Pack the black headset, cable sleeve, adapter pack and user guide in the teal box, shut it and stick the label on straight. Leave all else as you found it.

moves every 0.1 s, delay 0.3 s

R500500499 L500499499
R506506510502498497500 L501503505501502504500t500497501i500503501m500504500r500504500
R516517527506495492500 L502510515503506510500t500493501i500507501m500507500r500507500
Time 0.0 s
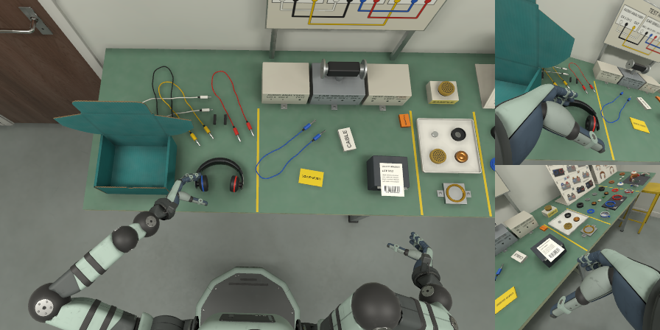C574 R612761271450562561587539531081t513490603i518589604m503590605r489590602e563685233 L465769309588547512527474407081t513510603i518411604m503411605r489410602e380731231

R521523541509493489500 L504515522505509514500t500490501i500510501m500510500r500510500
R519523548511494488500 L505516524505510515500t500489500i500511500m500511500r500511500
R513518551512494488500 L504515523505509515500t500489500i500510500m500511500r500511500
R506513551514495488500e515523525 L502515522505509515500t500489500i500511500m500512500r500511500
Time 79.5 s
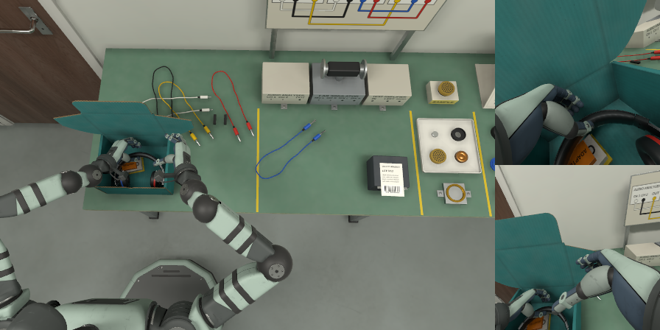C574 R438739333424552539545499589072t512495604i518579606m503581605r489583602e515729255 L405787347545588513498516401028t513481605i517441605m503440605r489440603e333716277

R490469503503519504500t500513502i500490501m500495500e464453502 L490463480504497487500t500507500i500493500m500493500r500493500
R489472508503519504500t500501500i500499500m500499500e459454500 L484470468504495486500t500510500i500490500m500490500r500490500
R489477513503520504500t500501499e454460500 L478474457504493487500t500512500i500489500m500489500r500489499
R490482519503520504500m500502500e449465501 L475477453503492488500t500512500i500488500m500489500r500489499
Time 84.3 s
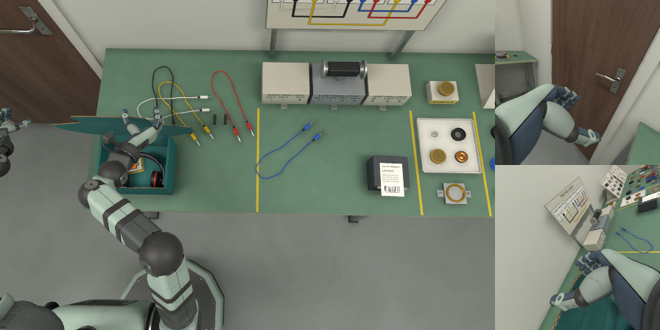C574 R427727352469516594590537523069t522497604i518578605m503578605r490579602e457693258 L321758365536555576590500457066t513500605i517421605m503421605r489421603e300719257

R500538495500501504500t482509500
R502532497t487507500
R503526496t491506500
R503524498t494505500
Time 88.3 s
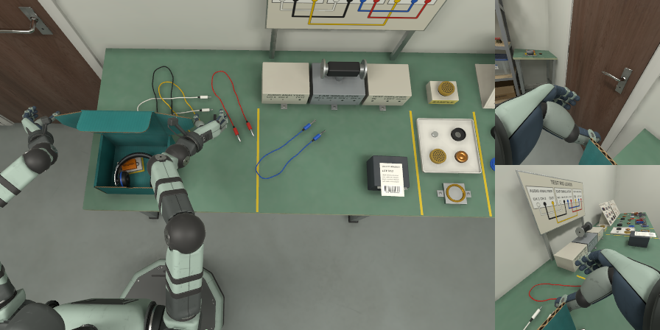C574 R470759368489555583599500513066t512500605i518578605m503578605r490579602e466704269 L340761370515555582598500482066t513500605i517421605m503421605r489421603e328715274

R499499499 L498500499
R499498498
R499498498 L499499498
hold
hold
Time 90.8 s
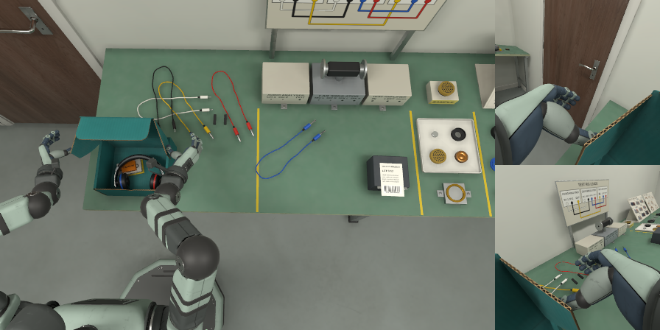C574 R448758346455549575586500551066t512500604i518578605m503578605r490579602e480695255 L361760346548548573584500446066t512500604i517421605m503421605r489421603e321700258

R494497509502481503500t502493500i500503500m500503500r500503500 L507497508503519498500t502507500i500497500m500497500r500497500
R493497509503482503500i500501500m500502500r500501500 L507497509502519498500t502506500i500499500m500499500r500499500
R492497509503482503500t503492499i500504500m500504500r500504500 L508496509502518497500t503509499i500496500m500496500r500496500
R492497510502481503500t503493499 L508497509502518497500
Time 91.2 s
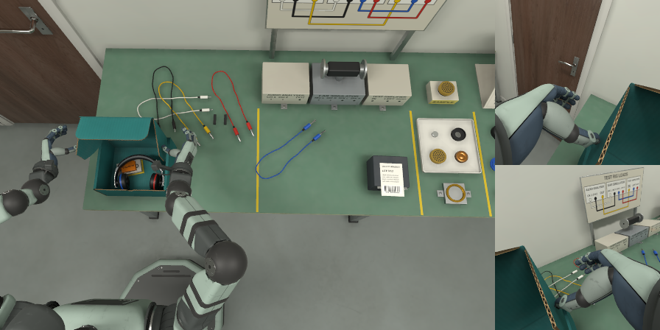C574 R444757348436545562570500572069t512499605i518580605m503580605r489581602e494701254 L366759349566545560567500426068t511501604i518420606m503420605r489419603e308707255

R493497510502481503500t503492498i500504500m500505500r500505500 L508497509502519497500t503508498i500496500m500495500r501495500
R493497510502482503500m500503500r500503500 L508497510502519497500t503505498m500497500r501497499
R492497509501482504500t502494498i500503499m500504500r500504500 L508497510502518497500t503506498i500497499m500496500r500496499
R492497509501482504500 L508497509501518497500
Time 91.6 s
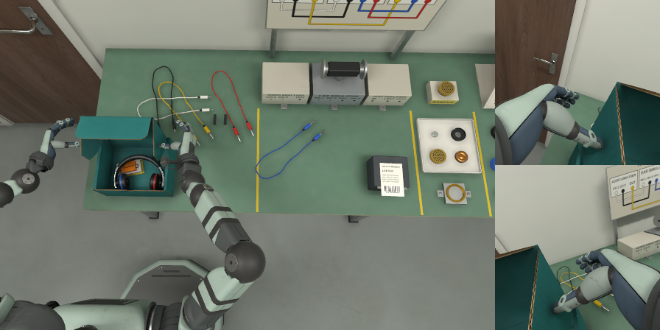C574 R440756353419541541545500589081t513491604i518585605m503584605r489585602e501709256 L370758353583540539542500409081t512509604i518415605m503416606r489415603e303714257

R493498508501482503500 L508497507501518497500t503502499r500498500
R492498506501482503500t502500500 L509497505501518497500t502500500
R491497504500482504500 L509497503500518497500t503498500
R491497502500482504500t502503501 L509497502500518497500t503497501
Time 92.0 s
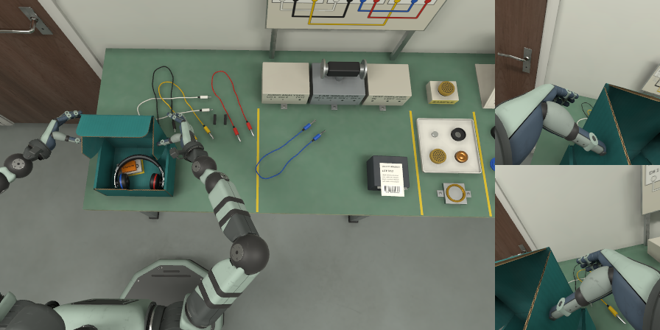C574 R437755356410537522524500597081t513486602i518585605m503588605r489589602e502716261 L373757356591536519520500402081t513514602i518414605m503412606r489411602e304720262

R491497501500482503500t502503501 L510497500500518497500t503497501
R490497500500482503500t501505502i500501500m500499500r500498500 L510498499500518497500t501495502i500501500m500501500r500502500
R490497499500482504500t501506502i500502499m501500500r500497500 L509498498499518497500t500494502m500500499r500503500
R491497497500482504500t501511503i500498500m500498500r500495500 L509498497499518497500t500485504i500506501m500504500r500505500
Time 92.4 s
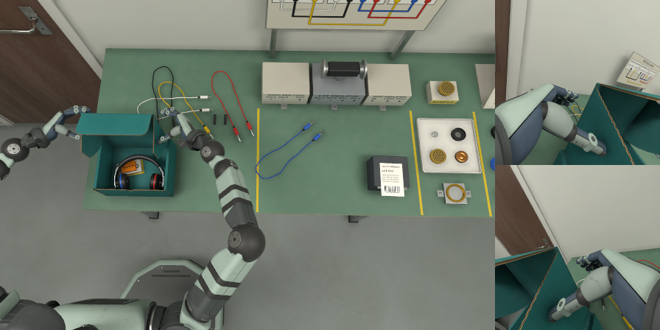C574 R433755357405532497497500600081t512486602i518585606m503588605r489589602e499724269 L377756358595532494494500400081t513513602i518414605m503412606r490411602e308727270

R492497496499483503500t502521504i500491502m500495500 L509497495499518497500t501475504i500510501m500508500
R492497495499484503500t503535502i499481502m500488500 L508498494499516498500t502465502i500515501m500511501
R495499496499490502500t503533500i499483501m500489500 L504499495499510498500t502472500i500511500
Rt502520499i500490500m500493500r500495500 Lt501487500i500505499m500504500r500505500
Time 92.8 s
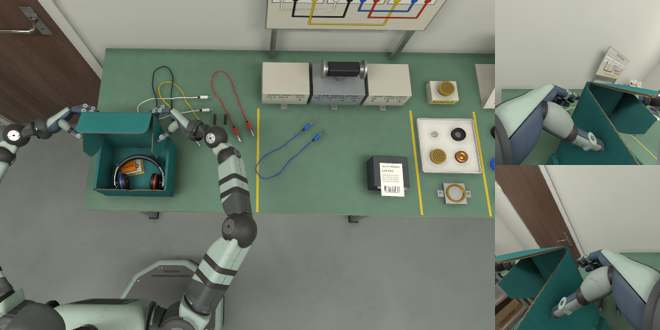C574 R429754357408528472471500596080t510493604i518584605m504587605r489585602e493736277 L380756357591528469467501406075t511505605i517421607m503414605r490415602e316738278

Rt501478497i501514497m500505500r500499500 L502499497t500507499i500497498m500499499r500506500
R500499497500500500500t501469496i501517497r500501500 Lt500499497i500509496m500513499r500509500
R500499498t501468495i500516497 Lt501496497i500509497r500509500
Rt502480494i500504499 Lt502513499i500487499m500495500r500496500
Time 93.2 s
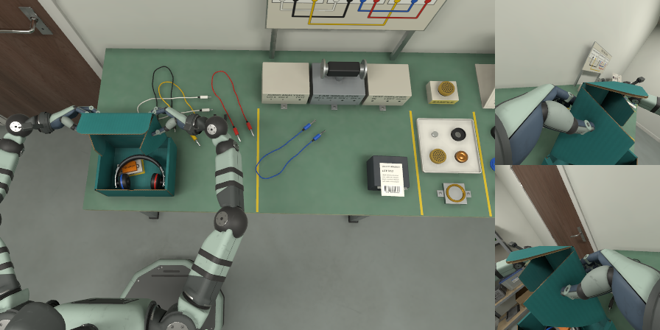C574 R428753356412526461459500591045t512516606i517572607m503577606r489581602e489741280 L381755355587525457456500410045t512484607i517430608m503423606r490420602e319743281

Ri500498501 Lt503523498i500479499m500485500r500492500
Rt501496499i500497501 Lt503525498i500479499r500491500
Rt501502501 Lt502519497i500493499
Rt501506502 Lt502511497i500501500
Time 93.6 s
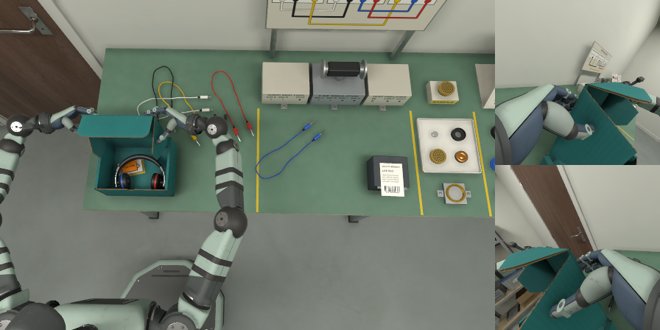C574 R428753356412526461459500591081t512485601i518586604m503583605r489584602e489742280 L382755356587525457456500410050t511491605i517428606m503428606r490423602e320743281

Rt501508503 Lt501505498
Rt501509503 Lt501500500
Rt503509503 Lt500497501
Rt502510502 Lt500495502
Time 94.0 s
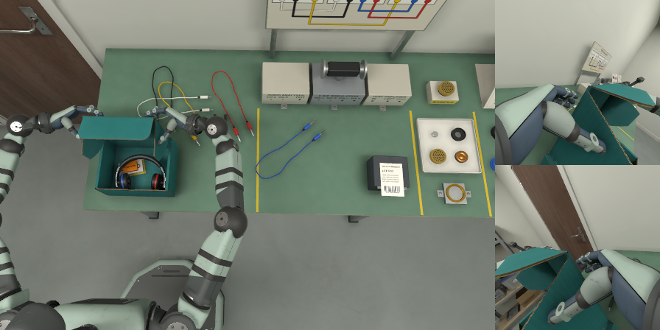C574 R428753355412526461459500591081t512485601i518583605m503583605r489584602e489742280 L382755355587525458456500410081t513514602i517416605m503417605r490417602e320743281

Rt501509502 Lt500493502
Rt500508501 Lt500493502
Rt500506501 Lt499493502
Lt499493501
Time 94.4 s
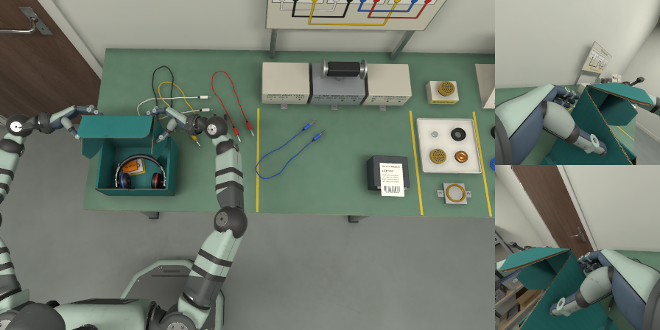C574 R428753355412526461459500591078t514493604i518583605m503583605r489584602e489742280 L382755355587525458456500410081t514512603i517417605m503417605r490417602e320743281

Rt499504501 Lt498494501
Rt499503501 Lt498494501
Rt498502501
hold
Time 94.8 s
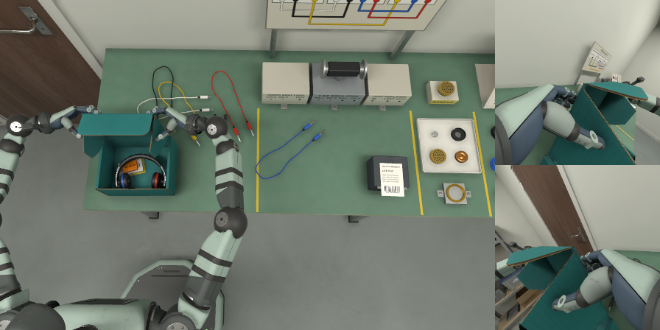C574 R428753355412526461459500591074t514497604i518583605m503583605r489584602e489742280 L382755355587525457456500410077t514506604i517417605m503417605r490417602e320743281

Rt498501500
R500500497t499499500i500498500m500499500r500498500 Lt499496500i500501500m500502500r500502500
R501500494503499500500t499502500r500495500 L502499494503499500500m500501500
R503500489506499500500t500506501i500496501m500498500r500494500 L504500489506498501500t500489501i500505501m500503500r500504500
R503501483511499500500 L502501483510499501500t501477501i500513501m500507500
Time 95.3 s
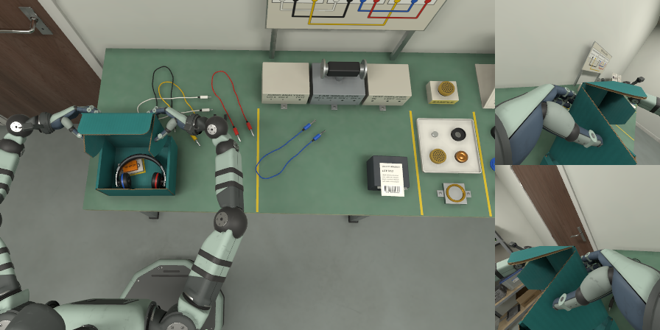C574 R428753355412526460459500591073t513498605i518583605m503583605r489584602e489742280 L382755355587525457456500410074t513504605i517417605m503417605r490417602e320743281

R502502478515499500500t500506501i500497501m500498500r500497500 L500502478515500500500t501476500i500514501m500508500r500505500
R501504477517500500500 L499504477517500499500t500488500i500506500m500504500
R501506478517500500500 L499506477517500499500t500499499i500505499m500503500r500506500
R500507479517500500500 L499507478517500500500t500501499i500507499m500506500r500508500
